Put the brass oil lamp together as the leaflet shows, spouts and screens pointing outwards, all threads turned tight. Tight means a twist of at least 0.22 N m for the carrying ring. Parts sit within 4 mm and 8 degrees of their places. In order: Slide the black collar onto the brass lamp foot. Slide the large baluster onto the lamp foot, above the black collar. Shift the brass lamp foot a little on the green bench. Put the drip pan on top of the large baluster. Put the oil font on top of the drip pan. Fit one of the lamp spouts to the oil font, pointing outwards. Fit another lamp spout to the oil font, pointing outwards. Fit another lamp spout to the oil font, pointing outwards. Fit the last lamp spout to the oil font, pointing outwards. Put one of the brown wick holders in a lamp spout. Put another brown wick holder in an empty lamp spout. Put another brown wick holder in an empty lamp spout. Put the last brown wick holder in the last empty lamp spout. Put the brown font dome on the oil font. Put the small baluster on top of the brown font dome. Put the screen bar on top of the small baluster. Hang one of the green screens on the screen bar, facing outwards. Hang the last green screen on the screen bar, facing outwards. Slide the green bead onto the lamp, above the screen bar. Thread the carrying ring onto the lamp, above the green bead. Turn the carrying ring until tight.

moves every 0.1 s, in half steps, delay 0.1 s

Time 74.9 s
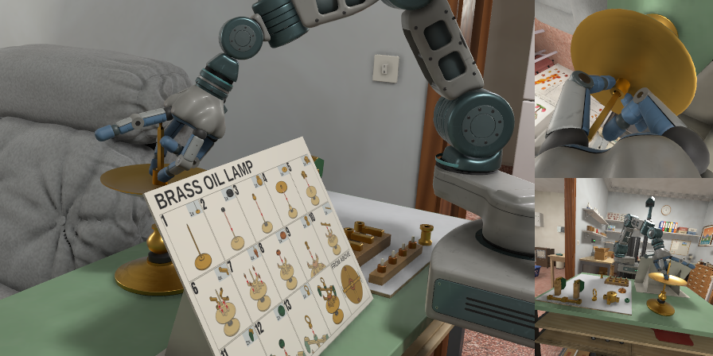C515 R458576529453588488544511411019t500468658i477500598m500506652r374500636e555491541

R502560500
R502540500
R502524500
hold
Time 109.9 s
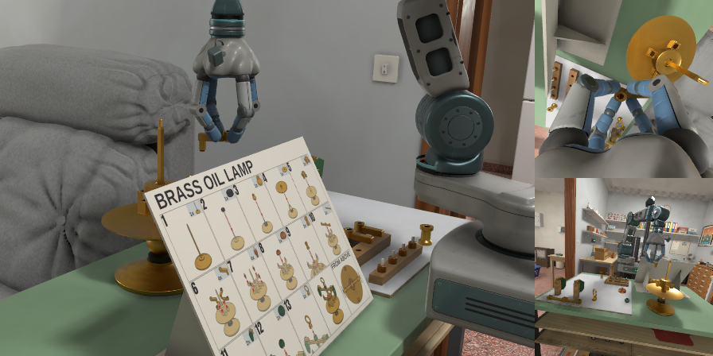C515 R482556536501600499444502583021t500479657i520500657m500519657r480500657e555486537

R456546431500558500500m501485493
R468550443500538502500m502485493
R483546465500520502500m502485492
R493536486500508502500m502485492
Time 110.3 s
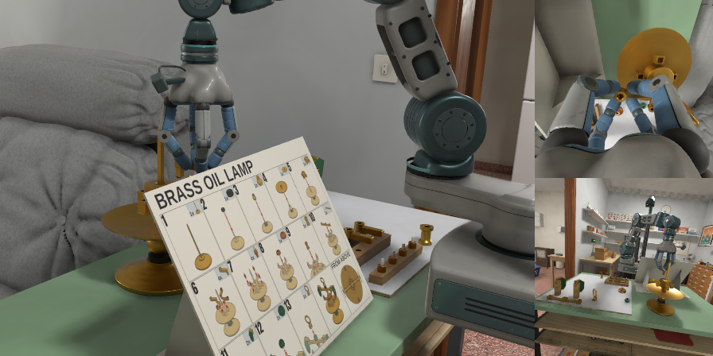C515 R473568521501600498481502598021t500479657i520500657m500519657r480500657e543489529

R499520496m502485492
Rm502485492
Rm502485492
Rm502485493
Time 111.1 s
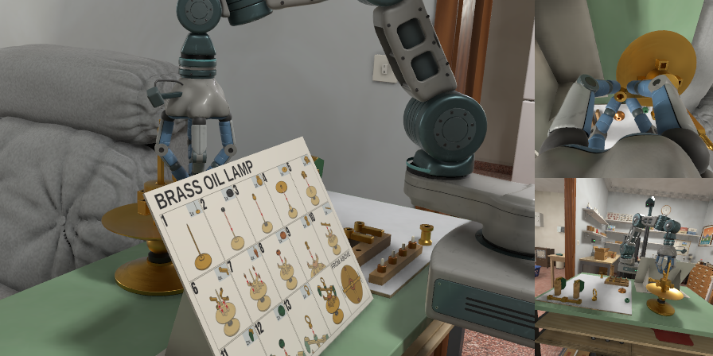C515 R473571521500600498482502598021t500479657i520500657m500519657r480500657e543489529

R502510500502498502500m502485492
R502512502m502485492
R500512500m502485492
R500510500m502485492
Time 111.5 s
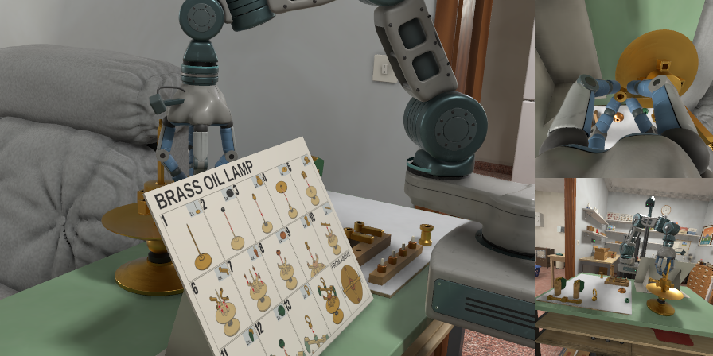C515 R473573521499600499481501598021t500479657i520500657m500519657r480500657e543489529

R500510500m502485493
R500512500m503485492
R500512500m503485492
R500510500m503485492
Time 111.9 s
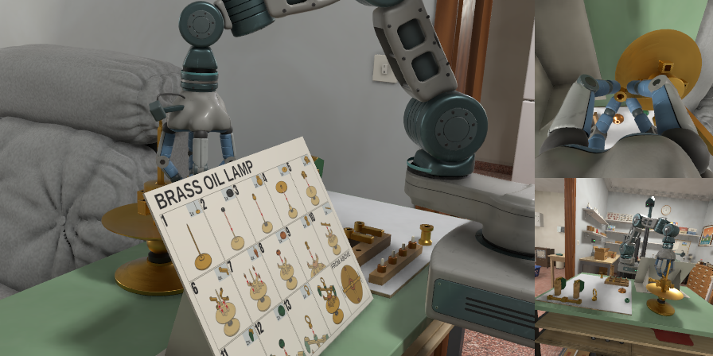C515 R473576521499600499481501598021t500479657i520500657m500519657r480500657e543489529

R500510500m503485492
R500512500m503485492
R500512498m503485492
Rm503485492
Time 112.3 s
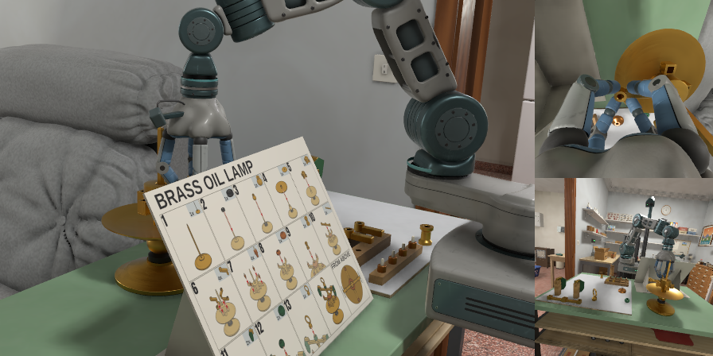C515 R473579521499600499481501598021t500479657i520500657m500519657r480500657e542490529

R500502500m503485492
Rm503485492
Rm503485492
Rm503485492
Ri487500494m503487494r515500493
Rt500504498i494500497m501494497r507500497
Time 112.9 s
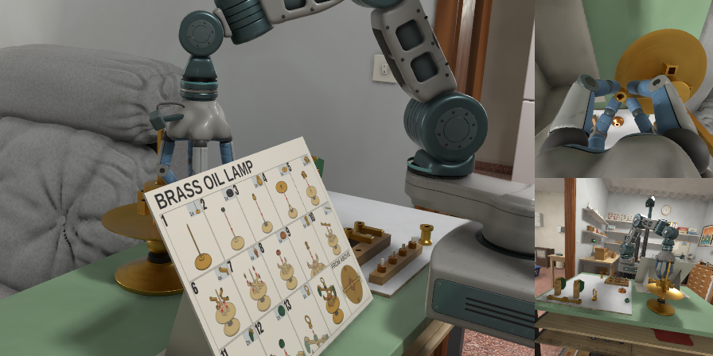C515 R473579521499600499481501598021t500479657i520500657m500519657r480500657e542490529

Rt500499500i501500500m500501500r499500500
Rt500497500i503500500m500502500r497500500
Rt500496500i504500500m500504500r496500500
Rt500494500i506500500m500508500r492500500
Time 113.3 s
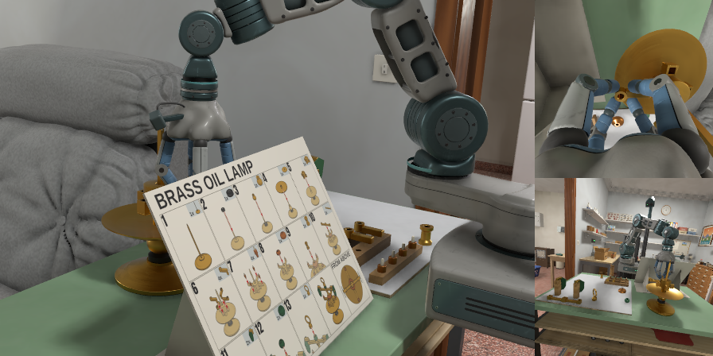C515 R473579521499600499481501598026t500476657i523500657m500521657r478500658e542490529

Rt500496500i506500500m500508500r494500500
Ri503500500m500505500
hold
R500492500
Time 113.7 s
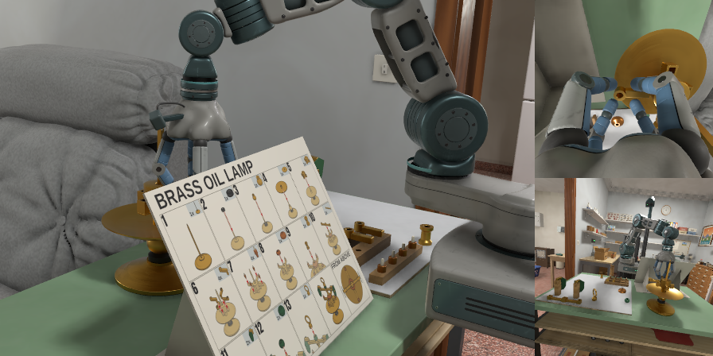C515 R473579521499600499481501598038t500472657i528500657m500529657r472500658e542490529

R500478500
R502458500
R502438502
R507422516t500500501
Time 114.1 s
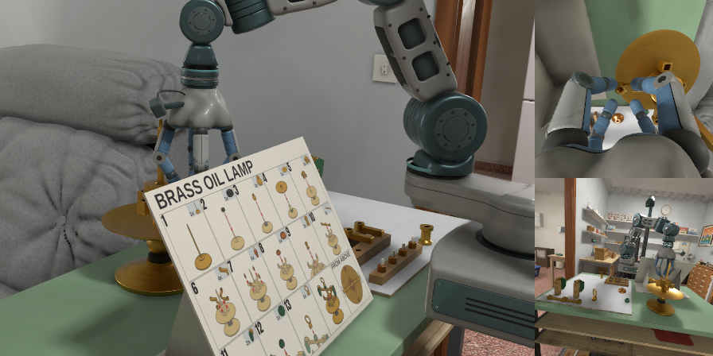C515 R473573521499600499481501598038t500472657i528500657m500529657r471500658e543489529

R515414532
R529422552e537490525
R542440569e544490533
R554464580500498498500e552488534
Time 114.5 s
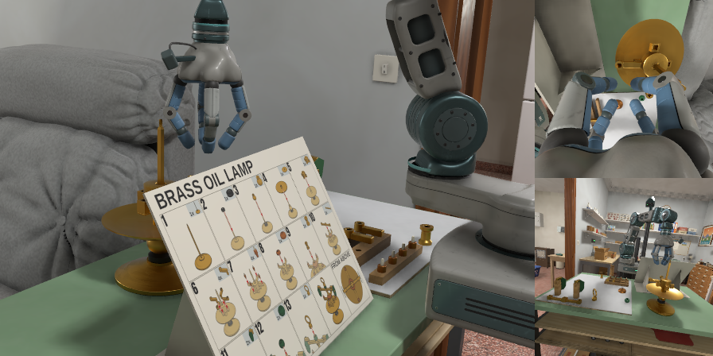C515 R478556529498600499481500598038t500472658i528500657m500529657r471500658e550486531

R564486580e558488534
R571506576
R573518574
R577530567
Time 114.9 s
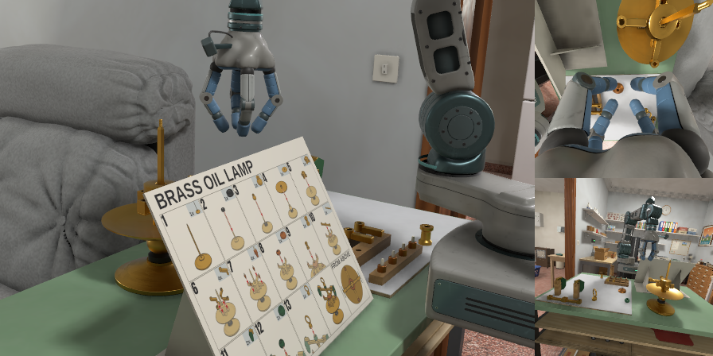C515 R494554548499600499480500598038t500472658i528500657m500529657r471500658e566483540

R579540559
R580548553502498498500
R580552547
R579556541
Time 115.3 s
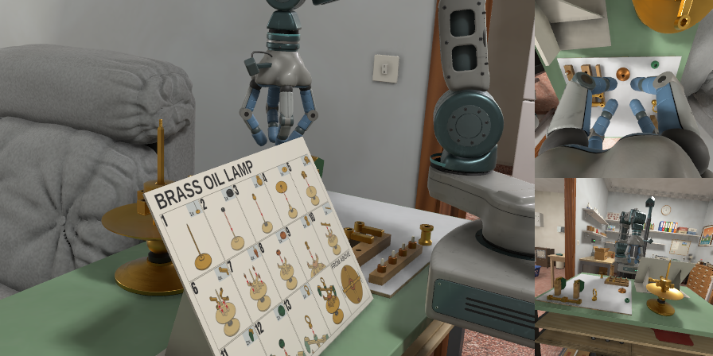C515 R508563559499600500479500598038t500472658i528500657m500529657r471500658e576482543

R580560537
R579562530
R578564526
R577568522500498498500
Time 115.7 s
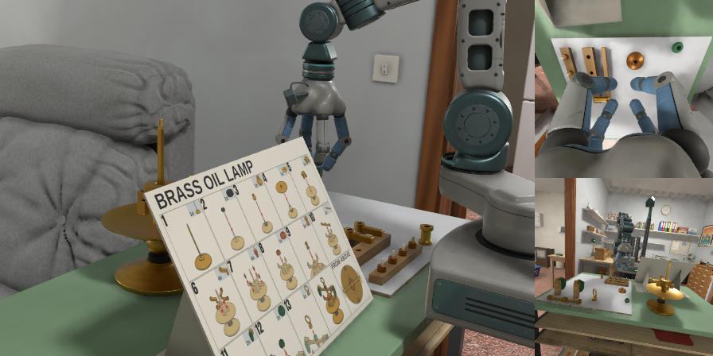C515 R526576567499600500479500598038t500472658i528500657m500529657r471500658e587481545

R577570515
R567564511
R556556507e515502514
R540544503e510504519
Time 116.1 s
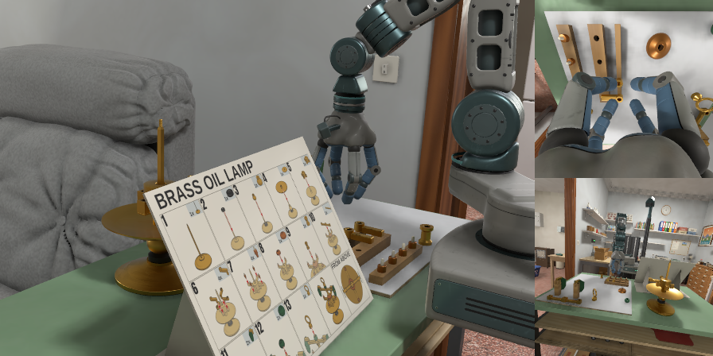C515 R541591570500600500478500598038t500472658i528500657m500529657r471500658e592481546

R526534502e505504515
R513520499
hold
hold
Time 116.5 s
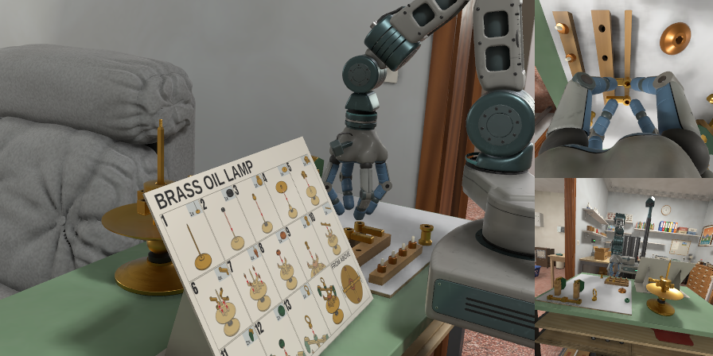C515 R546597570500600500478500598038t500472658i528500657m500529657r471500658e593482549

hold
R502512500
R502528500e486508515
R500544502e477514521
R502550500e469518520
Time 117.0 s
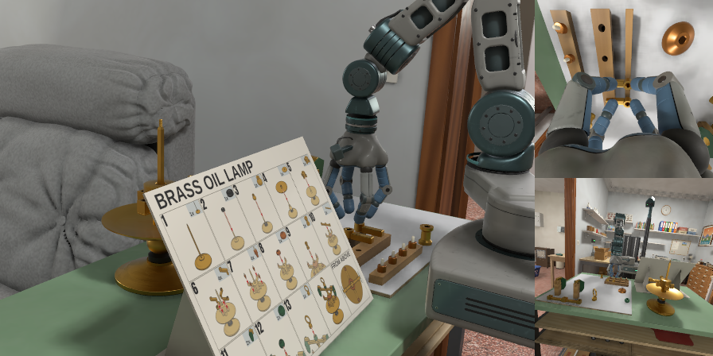C515 R546600570500600500478500598038t500472658i528500657m500529657r471500658e592483551

R500544500
R498528500
R500514500
hold
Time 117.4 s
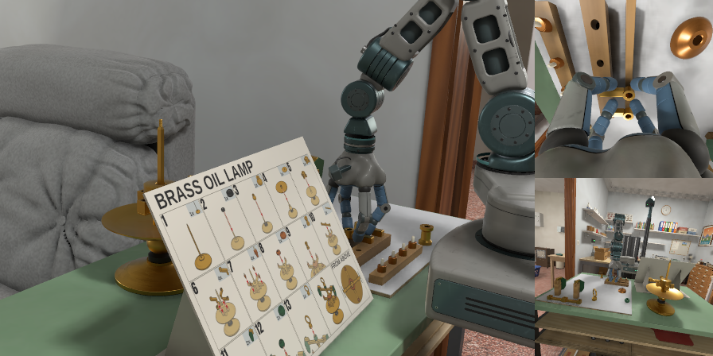C515 R546609570500600500478500598038t500472658i528500657m500529657r471500658e585486554

hold
Rt500505500i496500500m500495500r505500500
hold
Rt500506500i496500500r505500500
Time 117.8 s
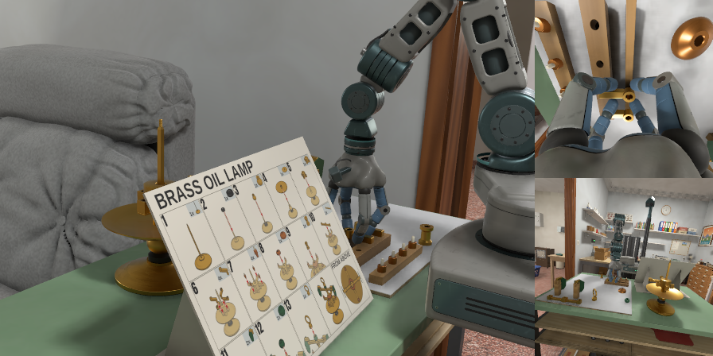C515 R546610570500600500478500598031t500475658i526500657m500526657r475500658e585486554

Rt500506500i496500500m500495500r505500500
Rt500506500i496500500m500495500r505500500
Rt500501499i496500500m500500501r505500500
Rt500504498i496500499m500495498r505500498
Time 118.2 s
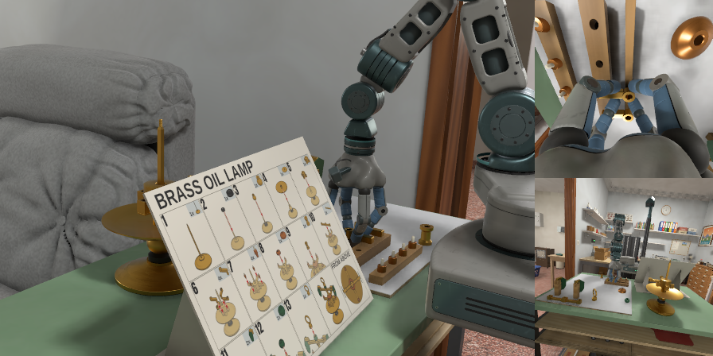C515 R546610570500600500478500598025t500480659i523500658m500523658r478500658e585486554

Rt500508495i490500495m500489494r511500494
Rt500512494i485500492m500483491r516500491
Ri485500492r516500491
R500498500
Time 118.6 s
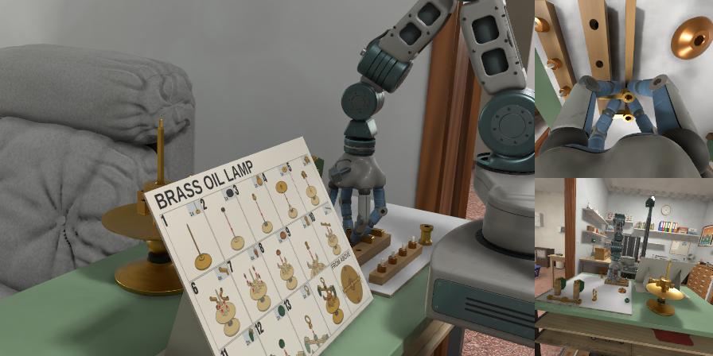C515 R546610570500600500478500598021t500481657i521500657m500521657r480500657e585486554

R500490500r515500492
R500480500
R500472500
R500464500
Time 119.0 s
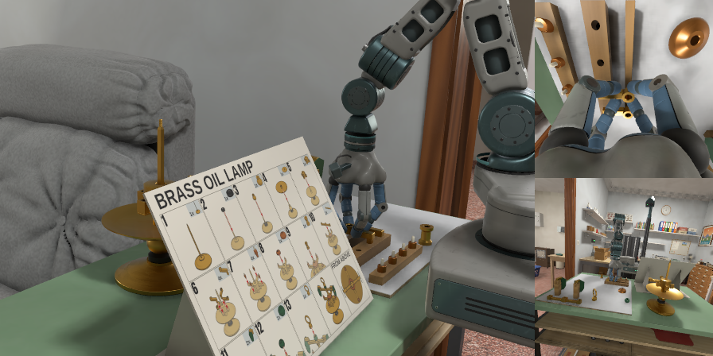C515 R546607570500600500478500598021t500481657i521500656m500521657r480500657e587485554

R500450498
R499434494
R497416487
R493402478
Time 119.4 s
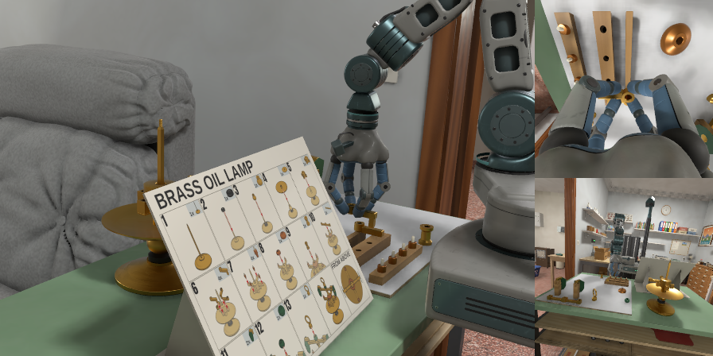C515 R546595569500600501478499598021t500481657i521500656m500521657r480500657e595482550

R489396467
R487398460
R482402453
R477404448
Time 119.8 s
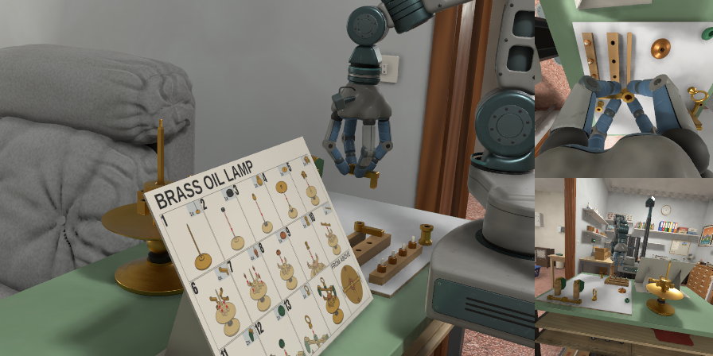C515 R544573562499600501478499598021t500481657i521500656m500521657r480500657e608481544

R472406442
R467412437
R462416434
R458420433498498500500
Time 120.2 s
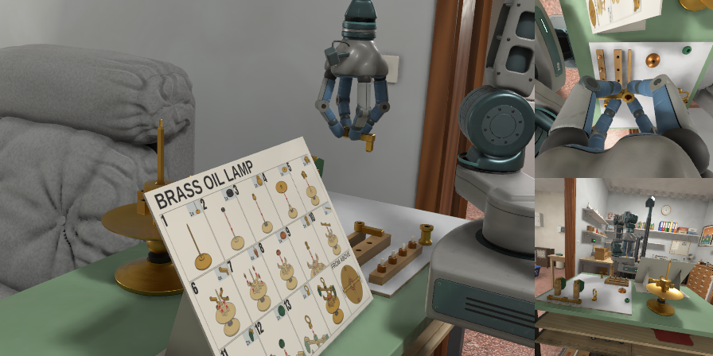C515 R537550548499600501478499598021t500481657i521500656m500521657r480500657e609482544

R450426431498492500500
R444432432498486498500
R435440432500478498500
R433450435500470500500
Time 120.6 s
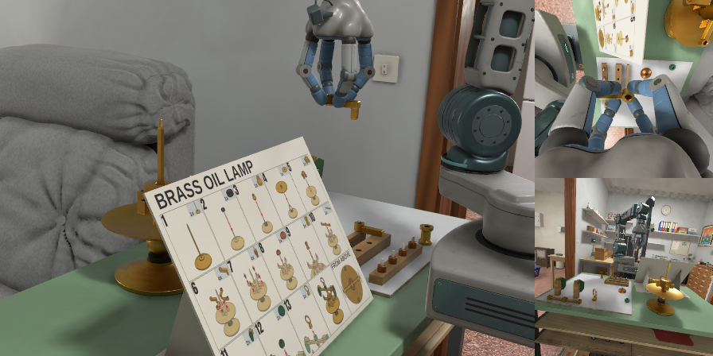C515 R527537535500600500471500596021t500481657i521500656m500521657r480500657e601481544

R431460441500464500500
R430468445500462500500
R425478450500460500500
R424486456500460500500
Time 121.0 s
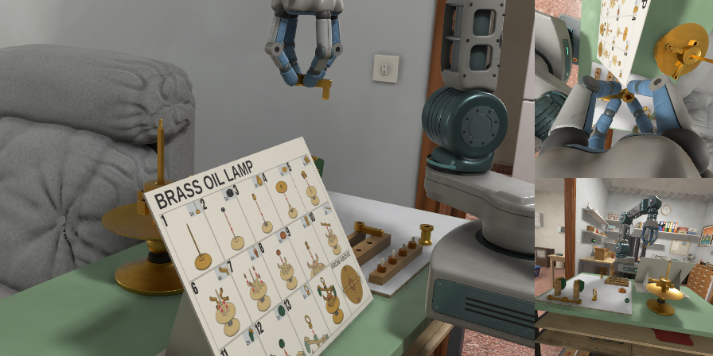C515 R511528521500600500444500583021t500481657i521500656m500521657r480500657e579481538

R421494461500460500500e414514474
R417500467502462502500
R416510475502462502500
R415516479500460502500t500509496
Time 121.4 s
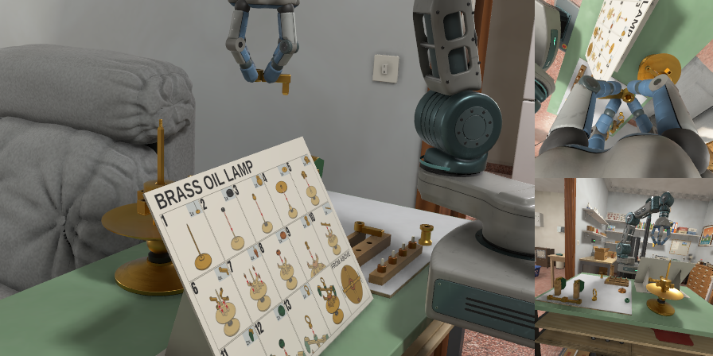C515 R496527515500600501425499566021t500481657i521500656m500521657r480500657e565483533

R416524483500460502500
R418528490502462502500
R421536496502462502500
R422542499500462502500
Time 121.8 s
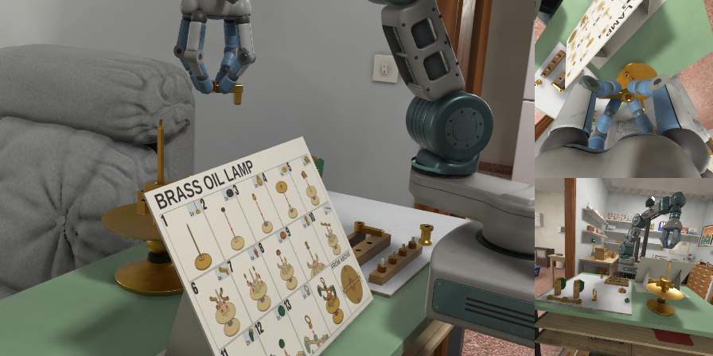C515 R478532511500600501409499541021t500481657i521500656m500521657r480500657e547488527

R425546504500462502500
R427550506502460502500
R432556509502460502500
R436562512500462502500
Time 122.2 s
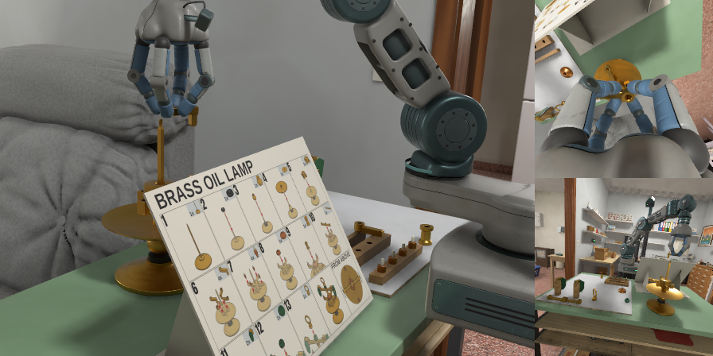C515 R462543512499600500401499513021t500481657i521500656m500521657r480500657e533496524

R439572515500464502500
R441582515502468502500
R454580514502476502500e468522497
R471570512500486502500
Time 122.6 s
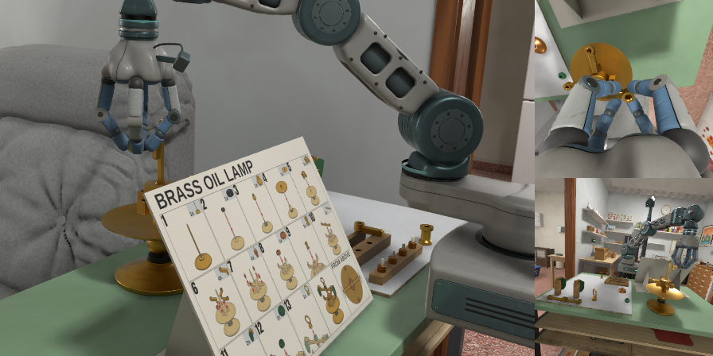C515 R450559515499600500401499487021t500481657i521500656m500521657r480500657e522504523

R485556505500492502500
R492542506
R497524503
hold
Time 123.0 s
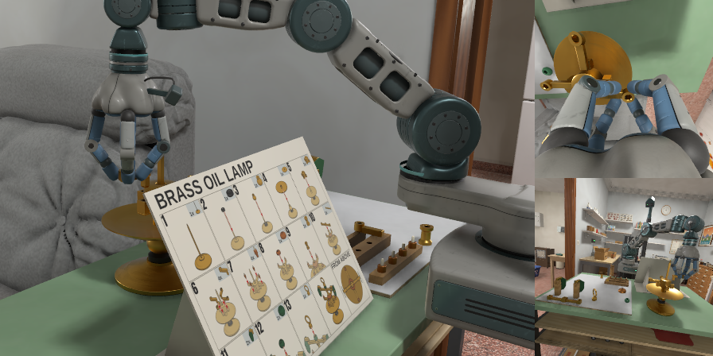C515 R446570516499600500402499482021t500481657i521500656m500521657r480500657e519507523

hold
hold
hold
R500504500
R500508502
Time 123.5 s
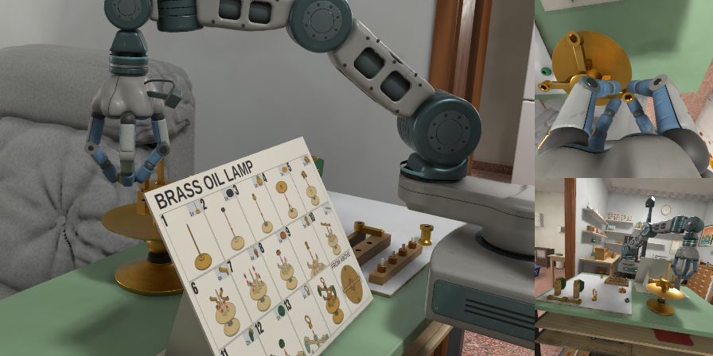C515 R446570516498600500402498482021t500481657i521500656m500521657r480500657e519507523

R500512502
R500512500
R500510500502500498500
R500510500
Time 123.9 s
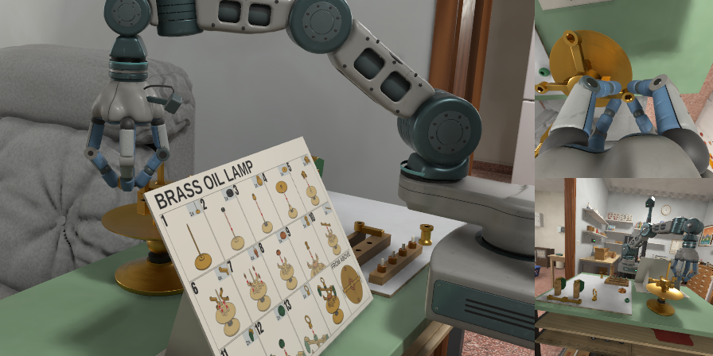C515 R446572516498600500402498482021t500481657i521500656m500521657r480500657e519507523

R500512498500500500500
R500512500
R500510502
R500512500
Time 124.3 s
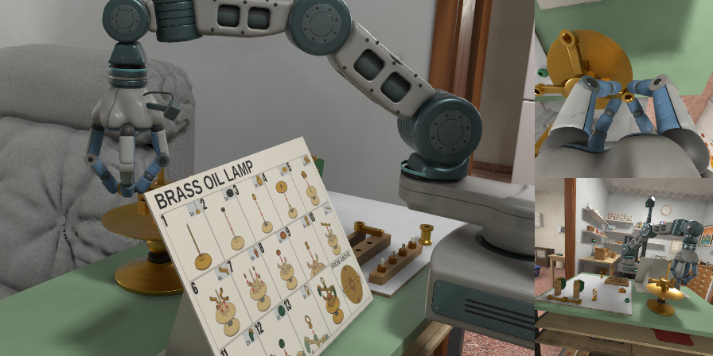C515 R446575516499600500402499483021t500481657i521500656m500521657r480500657e519508523

R500512500i485500492
R500510500
R500510500
R502510498
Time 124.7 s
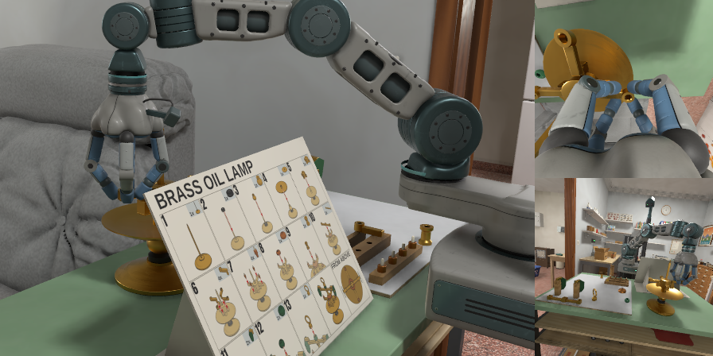C515 R446578516499600500402499483021t500481657i521500656m500521657r480500657e518509523

R502508498
R500504500
hold
R500500500
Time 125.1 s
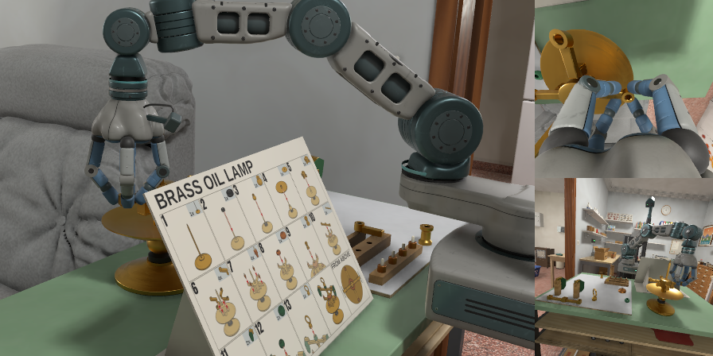C515 R446579516499600500402499482021t500481657i521500656m500521657r480500657e519509523

hold
Rt500506498i489500495m500489495r511500495
Rt500502500i497500499m500497499r503500499
Rt500499500i501500500m500501500r499500500
Rt500497500i503500500m500503500r497500500
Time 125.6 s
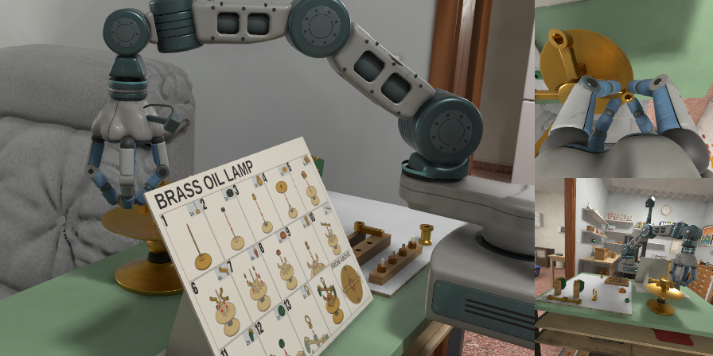C515 R446579516499600500402499482023t500480657i522500657m500522657r479500657e519509523

Rt500494500i505500500m500505500r495500500
Rt500492500i507500500m500507500r493500500
Ri504500501m500504501
Rt500497500r497500500
